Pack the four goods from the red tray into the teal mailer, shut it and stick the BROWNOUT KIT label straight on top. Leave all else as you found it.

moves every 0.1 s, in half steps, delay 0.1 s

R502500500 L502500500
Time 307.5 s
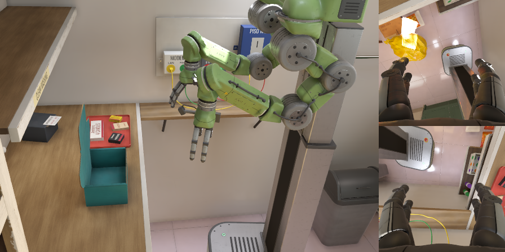C530 R507671593499600497404498474126t518426647i518574647m482574647r482426647e578634612 L517671511496600502519498598126t518574647i518426647m482426647r482574647e591636514

B501505503
B502516512
B503531523
B504542532
B505549536
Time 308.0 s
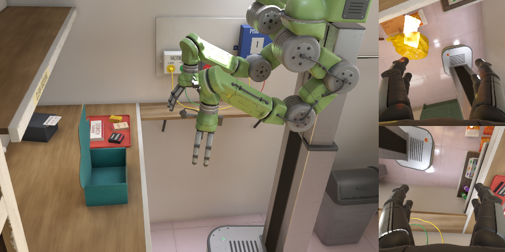C530 R505671582499600496405497469126t518426647i518574647m482574647r482426647e576634605 L519670501496600501514499599126t518574647i518426647m482426647r482574647e593636508

B506548535
B505541529
B503527520
B501511509
hold
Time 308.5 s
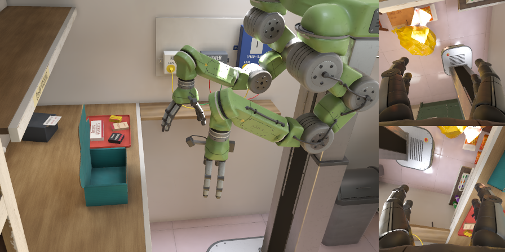C530 R502671547499600498409498460126t518426647i518574647m482574647r482426647e570634580 L525671468496600503504497600126t518574647i518426647m482426647r482574647e597636485

hold
hold
hold
L501502486
hold
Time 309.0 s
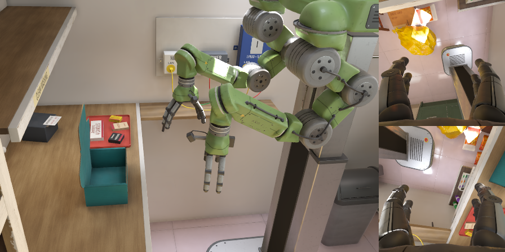C530 R502671552499600496408498460126t518426647i518574647m482574647r482426647e569634580 L525670472496600501504499600126t518574647i518426647m482426647r482574647e597636485

hold
hold
hold
hold
R502504500 L502502500
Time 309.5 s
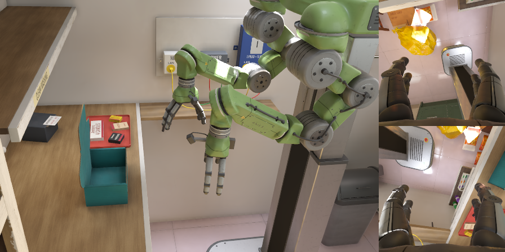C530 R502671550499600497408498460126t518426647i518574647m482574647r482426647e569634580 L525670471496600502504498600126t518574647i518426647m482426647r482574647e597636485

R500514498e500514500 L500514498e500514500
R500528498e500528500 L500530498e500530500
R502542500e500542500 L502544498e500542500
R502554500e502552500 L502552500e502552500
R502552500e500552500 L502552502e500550500
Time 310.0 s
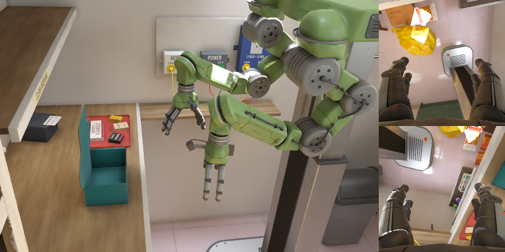C530 R502678550499600497408498460126t518426647i518574647m482574647r482426647e569640580 L525678471496600502504498600126t518574647i518426647m482426647r482574647e598641485

R502546500e500548500 L500546502e500548500
R502544500e500546500 L500544500e500546500
R502544500e500544500 L500542500e500544500
R500544500e500542500 L502542500e500544500
R500542500e500542500 L502542500e500544500
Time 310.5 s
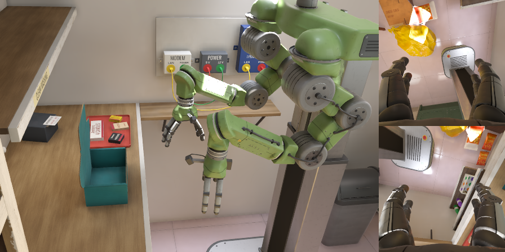C530 R502691550499600497408498460126t518426647i518574647m482574647r482426647e570653580 L525690471496600502504498600126t518574647i518426647m482426647r482574647e598654485

R502538500e500540500 L502538500e500540500
R502526500e498532498 L502528500e498532500
R502512502e498518498 L502514500e498518500
Re500504500 Le500504500
Re500500500 Le498498498
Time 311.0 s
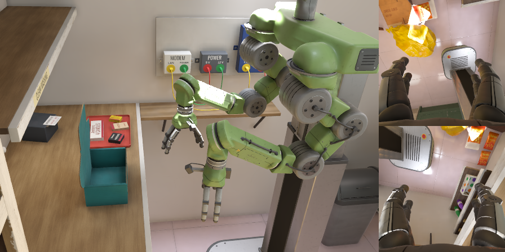C530 R502698550499600497408498460126t518426647i518574647m482574647r482426647e569662580 L525698471496600502504498600126t518574647i518426647m482426647r482574647e597663485

hold
L500500500
hold
Rt500496498i500504498m500504498r500496498
Rt500487492i500514493m500514493r500486493
Rt500479486i500522487m500522487r500478487
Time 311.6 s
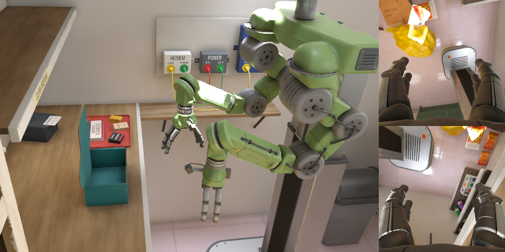C530 R502698550499600497408498460126t518424645i518576646m482576646r482424646e569662580 L525698471496600502504498600126t518574647i518426647m482426647r482574647e597663485

Rt500478483i500523484m500523484r500477484
Ri500516488m500516488r500484488
Ri500509493m500509493r500491493
hold
hold
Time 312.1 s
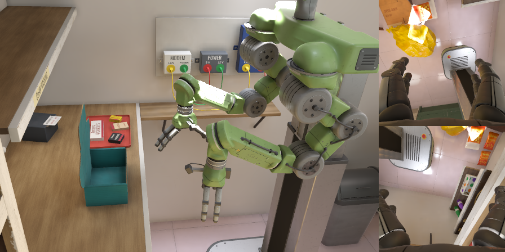C530 R502698550499600497408498460126t518399627i518602629m482602629r482398629e569662580 L525698471496600502504498600126t518574647i518426647m482426647r482574647e597663485

R485502514507500505500t500502502i500498502m500498502r500502502
R467502533514498513500t500508507i500491506m500491506r500509506
R445502555523498521500t500509507i500491506m500491506r500509506
R428500570532498526500t500507504i500489507m500489507r500511507
R418492578537496529500t500502502i500501499m500501499r500499499
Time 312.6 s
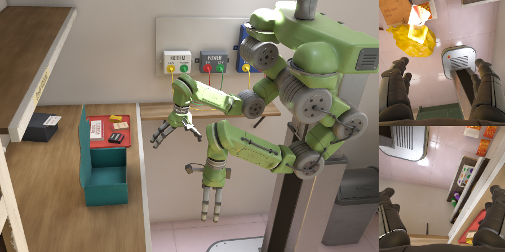C530 R493698559489599508409493458126t518407634i518594634m482594634r482406634e568663579 L525698471496600502504498600126t518574647i518426647m482426647r482574647e597663485

R418484580539496532500t500503503i500498501m500498501r500502501
R418474578539496532500
R420466577539494532500e485512495
R421458573539492532500i500497501m500497501r500503501
R422452569539492532500t500502501i500494503m500494503r500506503
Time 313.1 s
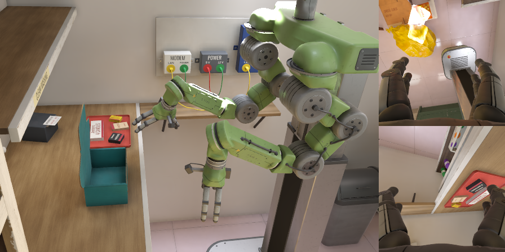C530 R471692580463585539414485450126t518411637i518591636m482591636r482409636e562668578 L525698471496600502504498600126t518574647i518426647m482426647r482574647e597663485

R423442565541492532500t500501500i500498501m500498501r500502501
R423436561543490531500
R427430553543490531500t500499500
R428422546543488530500
R430416538545486531500
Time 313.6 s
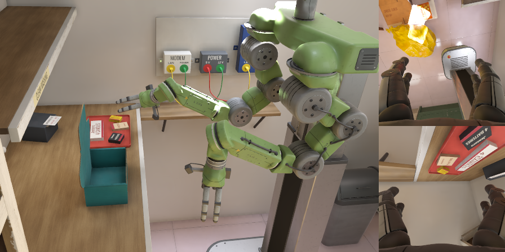C530 R450676597441553560423485438126t518411637i518588637m482588637r482412637e557671576 L524698471496600502504498600126t518574647i518426647m482426647r482574647e597663485

R431412532547484529500
R433408520550482528500
R435406510552480524500
R441408499556478519500e479500502
R449412492559480513500e481498503
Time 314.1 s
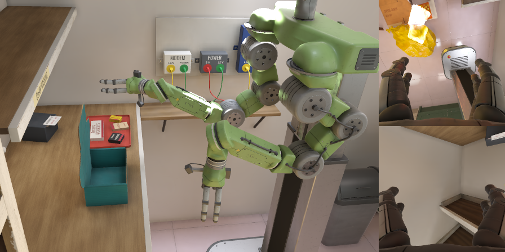C530 R431651603423510563436500423126t518411637i518588637m482588637r482412637e550673576 L524698471496600502504498600126t518574647i518426647m482426647r482574647e597663485

R456420484561482510500e481500503
R461426478564484506500e483500503
R464436473565486502500
R467444469565488498500
R470452464564490498500
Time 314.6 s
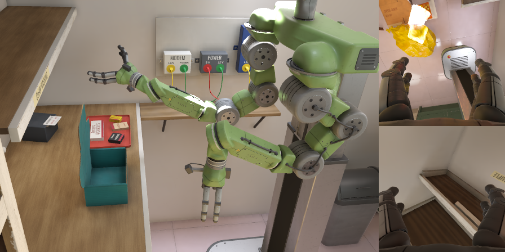C530 R419631597415475547447541426126t518411637i518588637m482588637r482412637e545673577 L525698471496600502504498600126t518574647i518426647m482426647r482574647e597663485

R473460462564492496500
R474468463564494494500
R475476461562496493500
R475484459562496493500
R475492461563496491500
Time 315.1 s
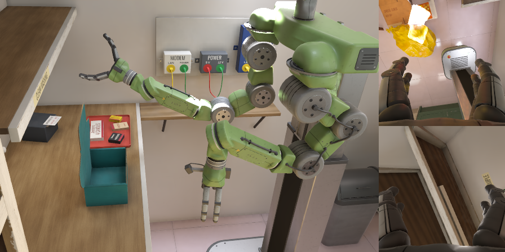C530 R411622586412460523453578459126t518411637i518588637m482588637r482412637e540671577 L525698471496600502504498600126t518574647i518426647m482426647r482574647e597663485

R477500461563498489500
R477506461563498489500
R476512463563498489500
R476520467563498489500
R475528469561496489500
